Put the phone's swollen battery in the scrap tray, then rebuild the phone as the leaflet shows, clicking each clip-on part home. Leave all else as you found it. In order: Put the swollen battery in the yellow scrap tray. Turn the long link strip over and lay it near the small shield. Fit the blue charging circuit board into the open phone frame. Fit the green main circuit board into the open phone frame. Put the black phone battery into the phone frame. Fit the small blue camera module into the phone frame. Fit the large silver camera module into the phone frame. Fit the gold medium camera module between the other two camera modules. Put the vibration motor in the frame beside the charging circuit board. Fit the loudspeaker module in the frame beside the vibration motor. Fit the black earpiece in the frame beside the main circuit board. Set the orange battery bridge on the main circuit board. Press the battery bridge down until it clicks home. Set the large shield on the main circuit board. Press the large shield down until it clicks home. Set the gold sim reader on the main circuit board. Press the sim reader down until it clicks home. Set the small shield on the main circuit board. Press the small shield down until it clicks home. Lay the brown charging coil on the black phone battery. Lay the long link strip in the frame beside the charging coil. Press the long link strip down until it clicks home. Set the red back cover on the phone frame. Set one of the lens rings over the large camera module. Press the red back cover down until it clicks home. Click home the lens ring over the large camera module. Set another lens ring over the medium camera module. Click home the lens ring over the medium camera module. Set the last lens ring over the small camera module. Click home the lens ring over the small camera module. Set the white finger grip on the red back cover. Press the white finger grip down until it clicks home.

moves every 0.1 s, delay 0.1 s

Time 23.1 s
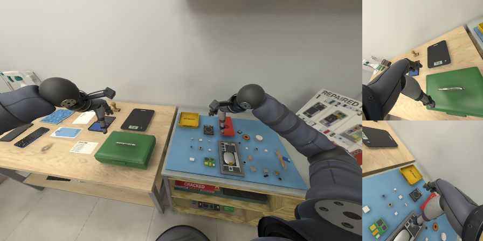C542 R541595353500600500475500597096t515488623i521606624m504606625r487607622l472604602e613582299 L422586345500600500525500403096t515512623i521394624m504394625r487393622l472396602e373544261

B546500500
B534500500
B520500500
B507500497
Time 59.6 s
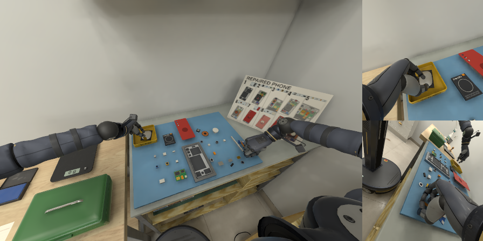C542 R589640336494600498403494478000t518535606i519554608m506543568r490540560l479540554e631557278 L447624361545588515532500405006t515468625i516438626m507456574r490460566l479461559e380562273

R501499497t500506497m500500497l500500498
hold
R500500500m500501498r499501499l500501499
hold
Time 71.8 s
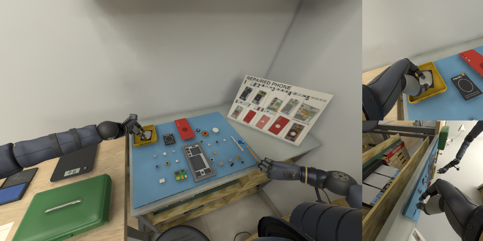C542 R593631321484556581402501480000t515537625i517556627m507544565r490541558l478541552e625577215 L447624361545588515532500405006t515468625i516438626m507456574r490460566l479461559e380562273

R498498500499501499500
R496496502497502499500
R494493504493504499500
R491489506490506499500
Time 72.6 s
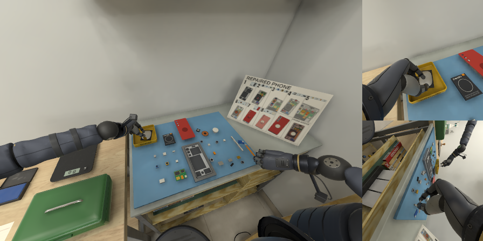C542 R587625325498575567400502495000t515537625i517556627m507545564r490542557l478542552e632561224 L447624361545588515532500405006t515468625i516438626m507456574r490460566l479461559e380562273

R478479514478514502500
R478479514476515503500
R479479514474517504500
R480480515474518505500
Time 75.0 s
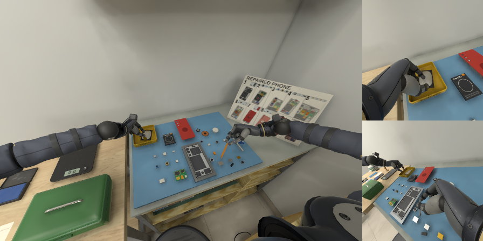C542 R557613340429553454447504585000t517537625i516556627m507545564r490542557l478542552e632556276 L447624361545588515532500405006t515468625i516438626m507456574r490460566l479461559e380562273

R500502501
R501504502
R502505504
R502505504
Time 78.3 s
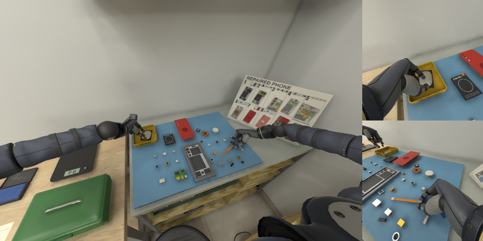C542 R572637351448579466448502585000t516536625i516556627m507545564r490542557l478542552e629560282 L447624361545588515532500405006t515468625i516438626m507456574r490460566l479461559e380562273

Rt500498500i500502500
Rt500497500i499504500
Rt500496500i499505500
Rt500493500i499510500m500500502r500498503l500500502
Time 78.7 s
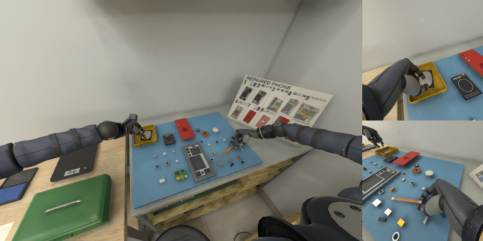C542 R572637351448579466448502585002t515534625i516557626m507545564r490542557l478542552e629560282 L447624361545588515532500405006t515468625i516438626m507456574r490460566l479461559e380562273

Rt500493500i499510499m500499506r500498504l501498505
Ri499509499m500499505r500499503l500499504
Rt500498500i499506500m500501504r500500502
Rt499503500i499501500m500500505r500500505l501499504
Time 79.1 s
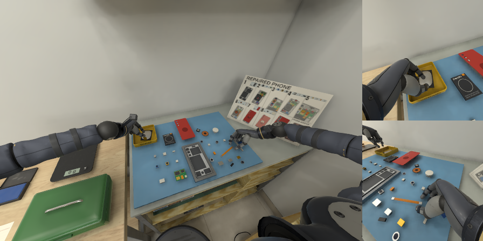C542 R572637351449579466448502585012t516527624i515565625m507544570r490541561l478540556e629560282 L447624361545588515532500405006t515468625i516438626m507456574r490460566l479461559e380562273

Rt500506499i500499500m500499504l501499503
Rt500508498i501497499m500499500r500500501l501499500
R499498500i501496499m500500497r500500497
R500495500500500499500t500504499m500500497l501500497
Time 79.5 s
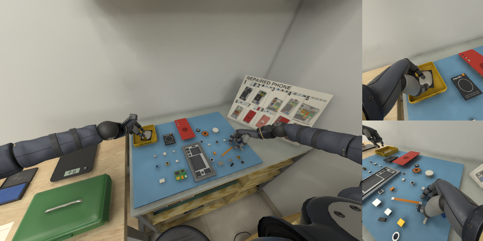C542 R572637351449579466448502585007t516532624i515565624m507544573r490540565l479539559e629560282 L447624361545588515532500405006t515468625i516438626m507456574r490460566l479461559e380562273

R500489500503500495500i500497500m500500497r500500497l501501498
R501485500507500490500t499496502i499503502m499500504r500500504l500500503
R502484500511500484500t499497501i499504501m499500504r500500504
R502484501513500479500t500503500i500498500m500500502r500500502l500500501
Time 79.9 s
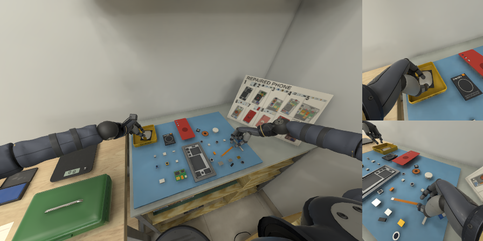C542 R573632352457586472448502585005t515533624i516563625m506543572r490540564l479539558e630558279 L447624361545588515532500405006t515468625i516438626m507456574r490460566l479461559e380562273

R502486502514500478500t500498500i500499500m500500501r500500501l500500501
R502489502513500480500m500500501
R501493501510500486500
R501496501507500491500
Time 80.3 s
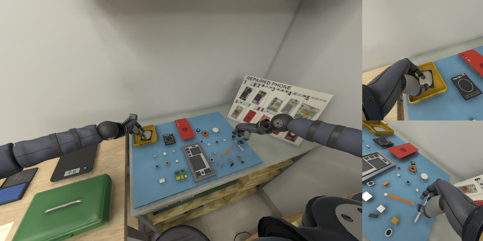C542 R574627353485598490449501586006t515532624i516563625m506543574r490540566l478539559e633554273 L447624361545588515532500405006t515468625i516438626m507456574r490460566l479461559e380562273

R501499500503500495500
hold
R500500500
hold
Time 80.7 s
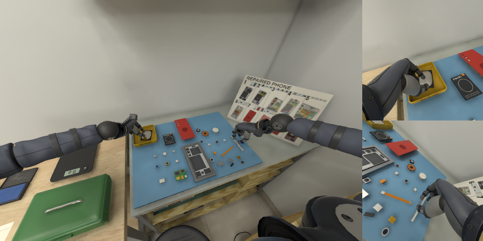C542 R575627353491599494449500586007t515531624i516563625m506543574r490540566l478539560e633553272 L447624361545588515532500405006t515468625i516438626m507456574r490460566l479461559e380562273

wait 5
Re500501500
Re500501500
Re500501500
Re500500500
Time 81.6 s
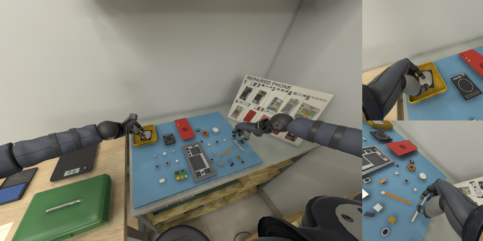C542 R575627353491599494449500586007t515531624i516563625m506543574r490540566l478539560e633553272 L447623361545588515532500405006t515468625i516438626m507456574r490460566l479461559e380562273

Re500500500
Re500500500
Re500500500
Re500500500
Re500500500
Re500500500
Re500500500
Re500500500
Re500500500
Re500500500
Re500500500
Re500500500
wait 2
Ri499501500
Rt500493502i499509502
Rt500480503i499521503
Rt500470502i498529501
Rt501468498i500527498
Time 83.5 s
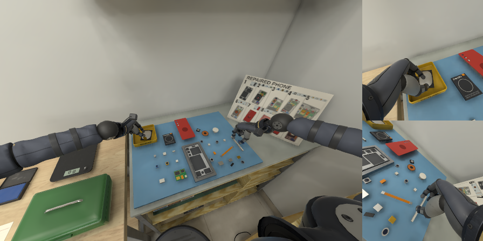C542 R575626353491599494449500586019t515524626i515572627m506544574r490540566l478539560e633553272 L447623361545588515532500405006t515468625i516438626m507456574r490460566l479461559e380562273

Rt500475496i501521496
Ri501514496
Rt500493498i501508498
hold
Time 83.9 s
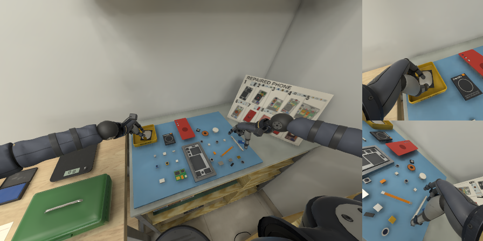C542 R575626353491599494449500586067t515490624i515602625m506544574r490540566l478539560e633553272 L447623361545588515532500405006t515468625i516438626m507456574r490460566l479461559e380562273

hold
R501499501501492499500t500504501i500498501
R503497501501484499500t500514501i500490502
R504497502501477499500t500516499i500489502
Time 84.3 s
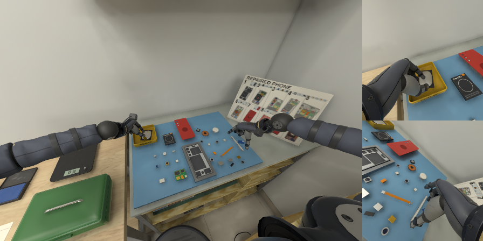C542 R575626353492600494445500583071t515489623i515606624m506544574r490540566l478539560e633553273 L447623361545588515532500405006t515468625i516438626m507456574r490460566l479461559e380562273

R505497504501471500500t500513496i500488501
R506498504501468500500t500510490i500489493
R506499504501468500500t501511484i500489489
R506500504502468500500t501510487i501488483
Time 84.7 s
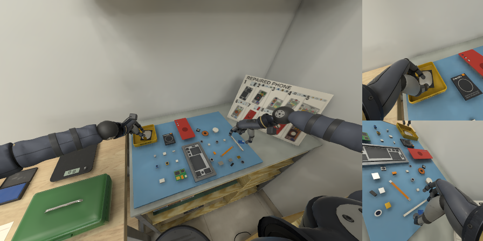C542 R577625355495600493417500555044t515507620i515590625m506544574r490540566l478539560e631555277 L447623361545588515532500405006t515468625i516438626m507456574r490460566l479461559e380562273

R506500504502468500500t501512492i501490488
R506501503502468500500t500511497i501490493
R506503503501468500500t500506499i501490498
R506503504501468500500i500495499
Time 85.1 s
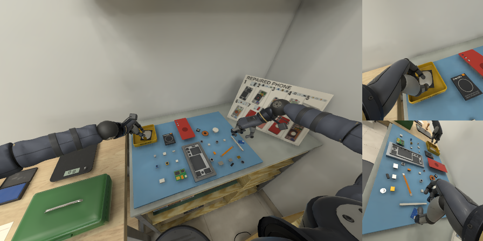C542 R580625356498600494401498511023t517521607i516575608m506544574r490540566l478539560e627560287 L447623361544588515532500405006t515468625i516438626m507456574r490460566l479461559e380562273

R506503504501468500500t500499500i500495500e482507528
R506504503501468500500i500497500e482504525
R505505502501468500500t500502499
R504506502501468501500t501504500
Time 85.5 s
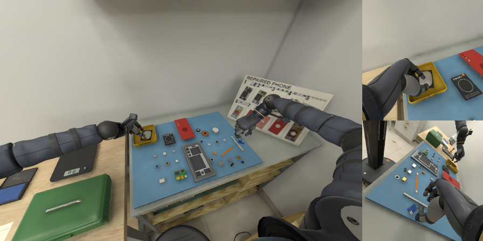C542 R583627358499600496407498464017t517523607i517568608m506544574r490540566l478539560e620563298 L447623361544588515532500405006t515468625i516438626m507456574r490460566l479461559e380562273

R504507502501469501500t500501499i500498499
R504507502501469501500t501503499i501496499m500500497r500500497l501500498
R503507502500468500500t500499500i500499500m501500500r501500500l501500500
R502506501500471500500t500502500i500498500m500500499r500500499l500500499
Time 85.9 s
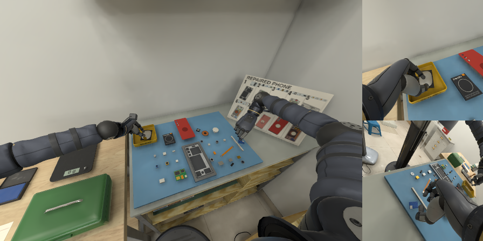C542 R585629359499600497434497425014t517526606i518565607m506543574r490540565l479539559e612566307 L447623361544588515532500405006t515468625i516438626m507456574r490460566l479461559e380561273

R501506501500474501500t500501501i499502501m500500502r500500502l500500501
R501505500500479501500
R500504500500485500500e493498506
R501502500500491499500
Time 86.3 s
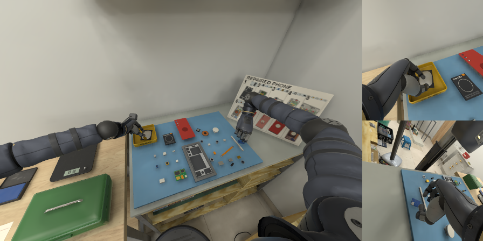C542 R585632359498600496467496406012t517528606i517566608m506543574r490540566l479539559e606568312 L447623361545588515532500405006t515468625i516438626m507456574r490460566l479461559e380561273

R500501500500495500500
hold
hold
hold
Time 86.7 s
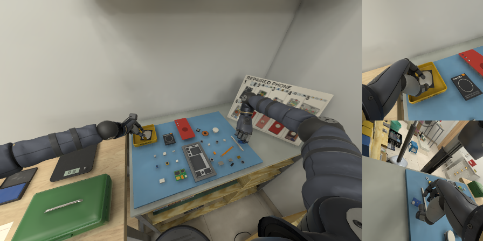C542 R586633359499600496476496403012t517528607i517566608m506543574r490540566l479539559e604567313 L447623361545588515532500405006t515468625i516438626m507456574r490460566l479461559e380562273

R500507500500499500500
R499514500500498500500
R499516499500498499500
R500514499
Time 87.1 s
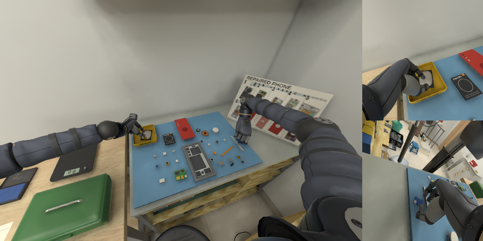C542 R585637359499600496478496403012t517528607i517566608m506543574r490540566l479539559e603568314 L447623361545588515532500405006t515468625i516438626m507456574r490460566l479461559e380562273

R500510499
R500506500
R500503500
hold
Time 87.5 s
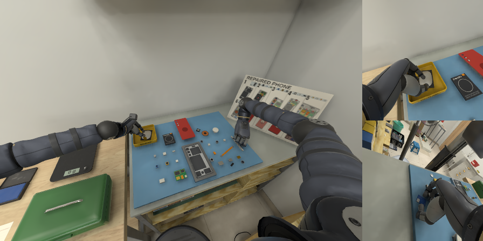C542 R585640359500600496478496402012t517528607i517566608m506543574r490540566l479539559e602570314 L447623361545588515532500405006t515468625i516438626m507456574r490460566l479461559e380562273

hold
Rt500505500i501495500
hold
Ri501495500
Rt500500499i500499499
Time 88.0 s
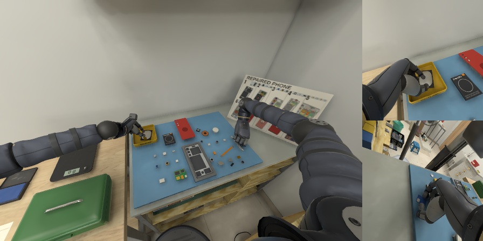C542 R585641359500600496478496402008t517530607i518563608m506543574r490540566l479539559e602570314 L447623361545588515532500405006t515468625i516438626m507456574r490460566l479461559e380562273

Rt500501498i500497498m500500498r500500499l500500499
Rm500500497r500500497l500500497
Rt501503499i501496499m500500497
Rm500500497r500500497
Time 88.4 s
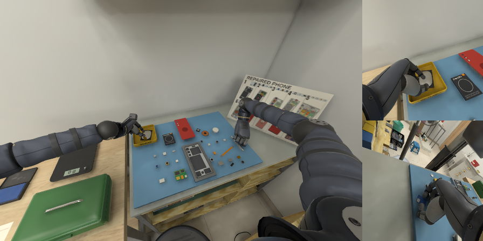C542 R585641359500600496478496402008t517530606i518563608m506543572r490540564l479539558e602570314 L447623361545588515532500405006t515468625i516438626m507456574r490460566l479461559e380562273

R500498500m500500497r500500497l501501498
R500495500t500503499m500500497r500500497l501501498
R500491500m500500497
R500487500r500501498l500501498
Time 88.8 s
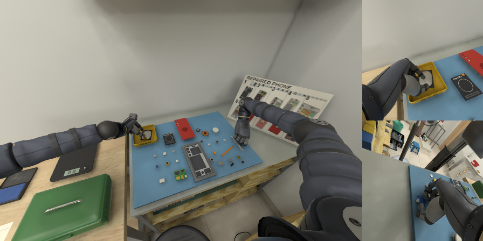C542 R585639359500600496478496402008t518530607i518562608m506544569r490540561l479540555e602570314 L447623361545588515532500405006t515468625i516438626m507456574r490460566l479461559e380562273

R500486500
R500487500
R500490500
R500494500
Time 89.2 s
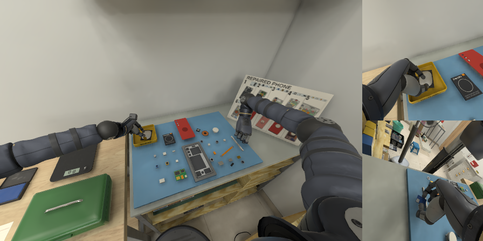C542 R585634359500600496478497402008t518530607i518562608m506544567r490541559l479541554e604568313 L447623361545588515532500405006t515468625i516438626m507456574r490460566l479461559e380562273

R500497500
hold
R500499500
hold
hold
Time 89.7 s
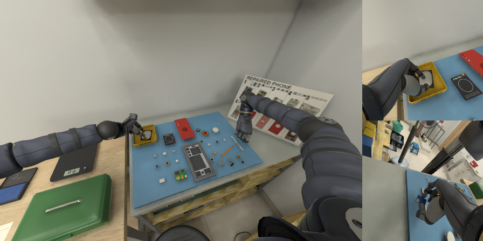C542 R585632359500600496478496402008t518530607i518562608m506544567r490541559l479541554e604567313 L447623361545588515532500405006t515468625i516438626m507456574r490460566l479461559e380562273

R488495491499497499500
R474491481498493497500e505495497
R460490470497489495500e503494499
R450492462496486493500e496492505
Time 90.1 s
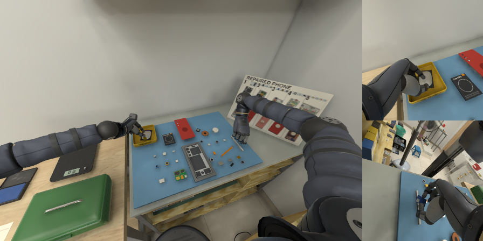C542 R578630354503600495485495401008t518530607i518562608m506544567r490541559l479541554e605567312 L447623361544588515532500405006t515468625i516438626m507456574r490460566l479461559e380562273

R445495458495485492500e488491511
R444498457495485492500e480488517
R445501457496485492500e472491521
R445502458496486492500e464493523
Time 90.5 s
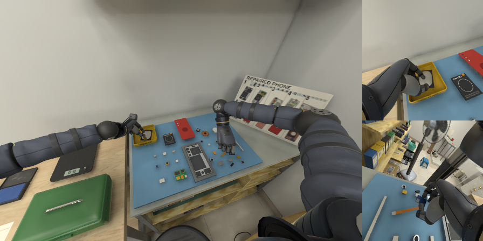C542 R556628335517598491507490401008t518530607i518562608m506544567r490541559l479541554e601562317 L447623361545588515532500405006t515468625i516438626m507456574r490460566l479461559e380561273

R449503460497487493500e456496524
R455505464497488493500e457500520
R465506472498491495500
R474507480499493497500
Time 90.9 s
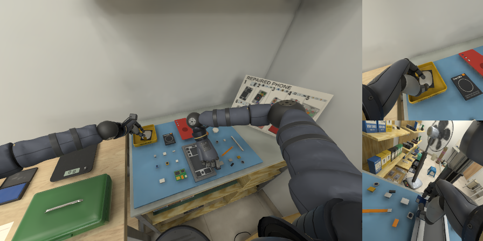C542 R536630319530595492524484404008t518530607i518562608m506544567r490541559l479541554e584561326 L447623361545588515532500405006t515468625i516438626m507456574r490460566l479461559e380562273

R485506489499496498500
R493504494499498499500
R497502498
hold
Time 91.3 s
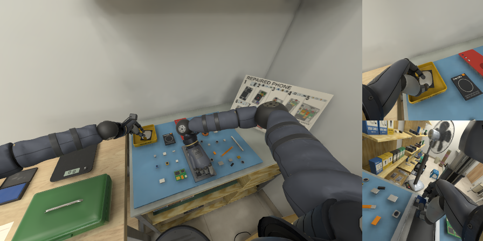C542 R530632315533594493529483406008t518530607i518562608m506544567r490541559l479541554e574564329 L447623361545588515532500405006t515468625i516438626m507456574r490460566l479461559e380562273

R500500500
hold
R500501500
R501505499501501500500
R502509499
R501510499
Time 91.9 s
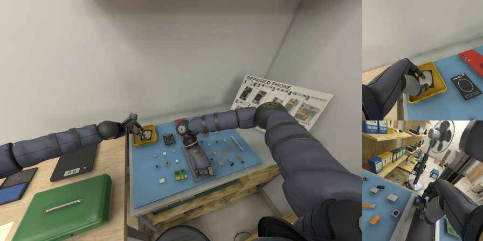C542 R530633314533594493528483406008t518530607i518562608m506544567r490541559l479541554e574565329 L447623361545588515532500405006t515468625i516438626m507456574r490460566l479461559e380562273

R500508500
R500505500
R500503500
hold
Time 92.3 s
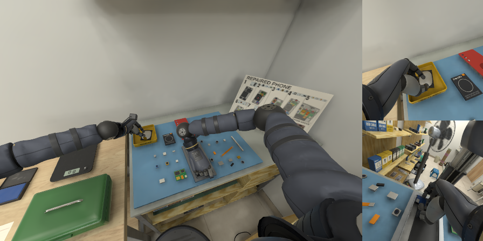C542 R530637314533594493528483405008t518530607i518562608m506544567r490541559l479541554e574566328 L447623361545588515532500405006t515468625i516438626m507456574r490460566l479461559e380562273

R499501500
R498501501
Rt500502498i500498499
Rt500501500i500499500
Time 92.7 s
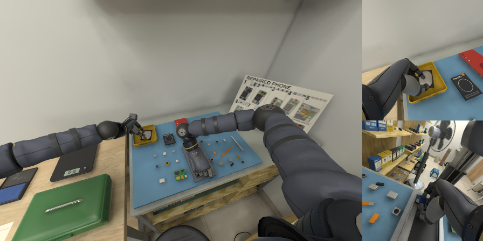C542 R530637315533594493528484405008t518530607i518562608m506544567r490541559l479541554e574567329 L447623361545588515532500405006t515468625i516438626m507456574r490460566l479461559e380562273

Rt500499500i500501500
Rt500497500i500502500
Ri500503500
hold
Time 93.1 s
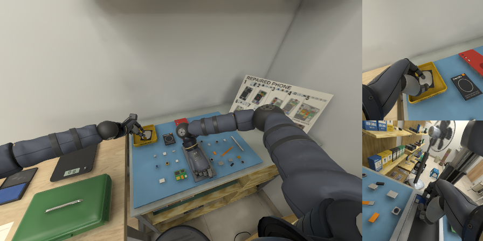C542 R530637315533594493528483405008t518530607i519563608m506544567r490541559l479541554e573567329 L447623361545588515532500405006t515468625i516438626m507456574r490460566l479461559e380562273

R500500500
R500497500
R500493500
R498488499m500500502r500500502l500500502
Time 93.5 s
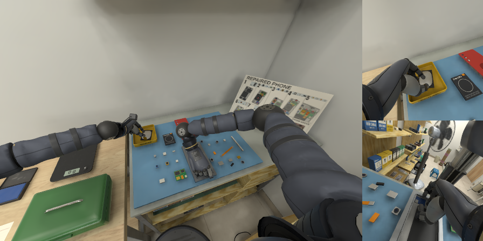C542 R529636315533594493528483405012t518527607i518565608m506544567r490541559l479541554e574567329 L447623361545588515532500405006t515468625i516438626m507456574r490460566l479461559e380562273

R497485499t499501500i499500500m500500504l500498503
R495485498m500500505e498490502
R495487498t500501500m500500505r500500502l500498503
R496491498l500500502
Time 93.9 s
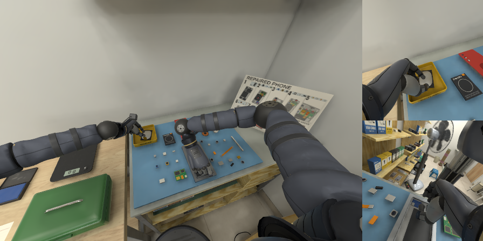C542 R528630314533594493528484405011t517528607i518565608m506543571r490541561l478539556e574564329 L447623361545588515532500405006t515468625i516438626m507456574r490460566l479461559e380562273

R497495499r500500502
R499498500r500500502l501500502
hold
Rr500500502
hold
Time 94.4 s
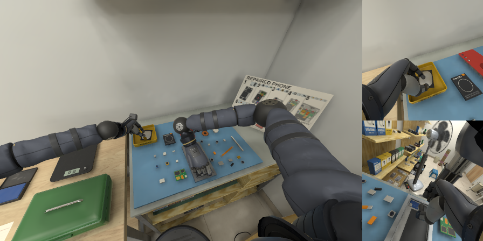C542 R527628314533594493528484405011t518528607i518565608m506543574r490541565l479539559e573562329 L447623361545588515532500405006t515468625i516438626m507456574r490460566l479461559e380562273

Rr500499501
Lt500504501i499494501
Lt500518502i499479502
Lt500532501i499465500
Lt500536498i499464497
Lt500528496i501476496
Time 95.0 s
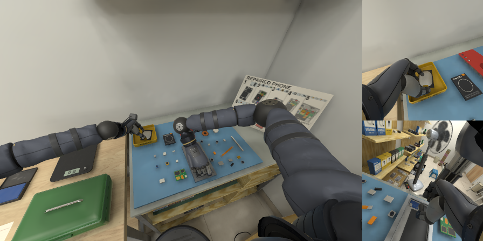C542 R527628314533594493528484405011t518528607i518565608m506543574r491540566l479539560e573562329 L447623361545588515532500405022t515478626i515425628m507456574r490460566l479461559e380562273

hold
hold
hold
Lt500501500
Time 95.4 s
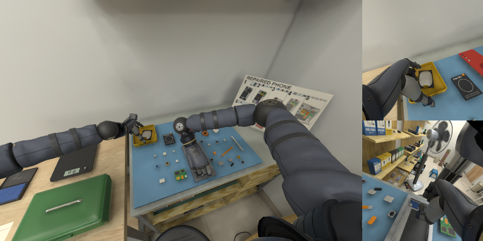C542 R527628314533594493528484405011t518528607i518565608m506543574r491540566l479539560e573562329 L447623361545588515532500405071t515511623i515395624m507456574r490460566l479461559e380562273

hold
hold
R501498500500501500500 L502499498t500499500i500501500
R504492505501507502500 L510496491499500502500t500491501i499509501
R508484513502514504500 L520493481499500505500t500489501i499511501
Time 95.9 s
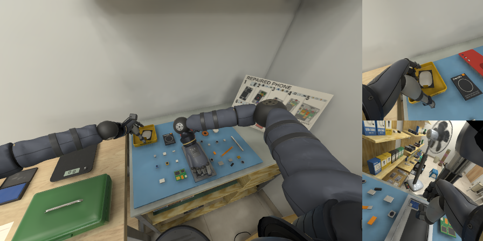C542 R527628314533594493528483405011t518528607i518565608m506543574r491540566l479539560e573562329 L448623361545588515532500405071t515512623i515395624m507456574r490460566l479461559e380562273

R515481524502520506500 L532493471498500508500t500486500i500515496
R521483532503525508500 L541495463497500510500t500488494i500514490e514495517
R524487537505528509500 L544497460497500511500t500487487i501515483e522494524
R525491539506528508500 L544499459497500511500t501488484e529496528
